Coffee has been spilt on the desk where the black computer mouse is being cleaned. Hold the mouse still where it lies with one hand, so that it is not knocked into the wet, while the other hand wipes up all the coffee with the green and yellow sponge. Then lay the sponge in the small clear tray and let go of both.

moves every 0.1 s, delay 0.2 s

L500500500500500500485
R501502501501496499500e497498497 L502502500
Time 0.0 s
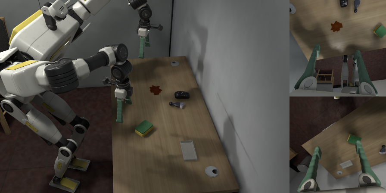C540 R473743505500600500527500596124e424651455 L498727623500600500473500404124e463636685

R503506502503489496500e493495494 L505505499500499499471
R506510503505481493500e489499486 L508508498
R507513504507475491500e488508480 L510510497500499499476
R508515505507472489500e487513477 L513513496500498498500
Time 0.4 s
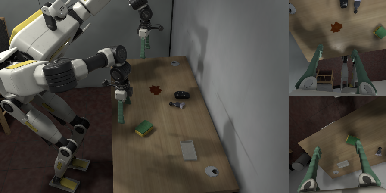C540 R475745506505600504511495599124e421650453 L500729622501600500474500403095e464637684

R509516506506470487500e487516477 L516515495500497498500
R509515507504470485500e487517478 L517518495500497498500
R509515506502471483500e486515479 L518519495500498497500
R508515506500471482500 L518519495500498497500
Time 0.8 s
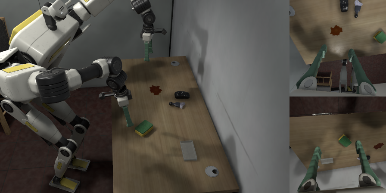C540 R478752509518597517467490594124e416657444 L507735620503600500478501403080e468640681

R508515506498472482500 L520519495500497497500
R508514506496473481500 L520520495500497497500
R508514506495474480500 L519520495499497497500
R508513506493475479500e491516488 L519519495499497497500
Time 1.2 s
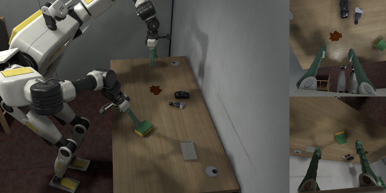C540 R482758511534590525431506572124e412664437 L515743618506600501481502402080e472645676

R507512506490476478500 L519519495500497497500
R507512506487478478500 L520519495500497497500
R507512506486480478500 L520519494499498497500e509517493
R506511506483482478500 L520519495499498497500e509519494
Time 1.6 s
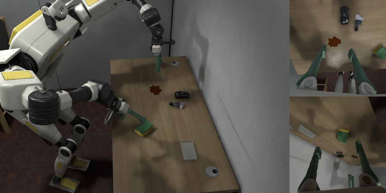C540 R485764514552581528417539541124e410671433 L523752616510599501486502401080e476650672

R505509506481485478500 L519520496500497497500
R504507507479488478500 L519520495500497497500
R504506506477490479500e514522511 L519519495500497496500
R504506506476493481500e520520517 L519519494499497496500
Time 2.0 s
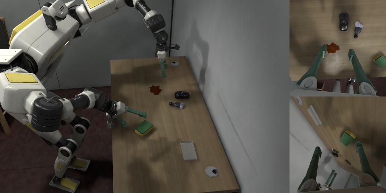C540 R488768517570568521429570507124e412679434 L532760614514599501490502401080e480658668

R503505506475496482500e525518523 L519519496499497497500
R503506506473497485500e529518530 L519519495499498497500e507521491
R504506507470498487500e528529533 L520518495500498497500e507523491
R505506509472499490500e517548527 L517518496500497498500
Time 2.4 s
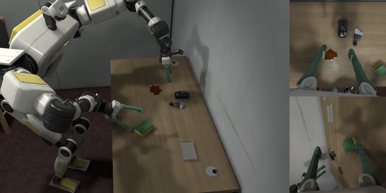C540 R489770519584554505449582472124e422687443 L540768611518598500494501400080e483665663

R504506508477500495500e503558515 L515514496500498498500
R503505506481501497500e497552513 L512512496499498497500
R503506506481502499500e499543516 L512511496
R504507510477502501500e500546524 L514515496500498498500
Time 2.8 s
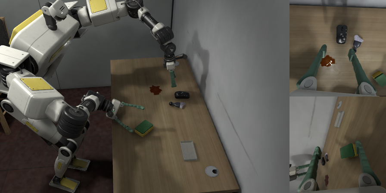C540 R491773522588545488456570444124e425709451 L546775610521598501497501400080e484671659

R506510511474502504500e499551532 L517517496500498498500
R506512512473503506500 L516517496499498497500
R506512513473504509500 L514513496499498497500e502515493
R506512514474505512500 L511511497e502517493
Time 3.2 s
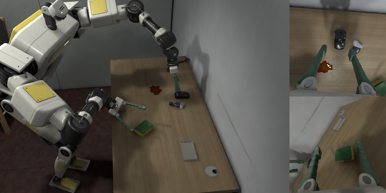C540 R493777527585542469451543425124e424730463 L553782608523597501500501400080e485677653

R506512513476506513500 L509509498500499499500e501514493
R505510511482505511500 L508507498500499498500
R503507508488503508500 L506506498
L503503499500499499500
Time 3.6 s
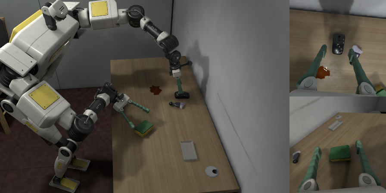C540 R495783532574543448440506420124e423745483 L557786607525597501502500400080e486682650

R500501501498500500500
hold
hold
R504509497501501500500 L502509500500500501500
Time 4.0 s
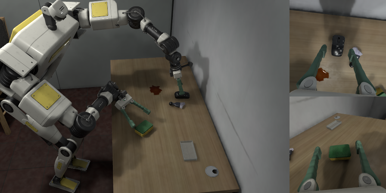C540 R496783533572542444439500421124e424745486 L558786606526597501503500400080e486683649

R507518494500503500500 L504519499500499501500
R508523492500504500500 L505525499500499501500
R508522493500503500500 L505523500
R506517494500502500500 L503517501
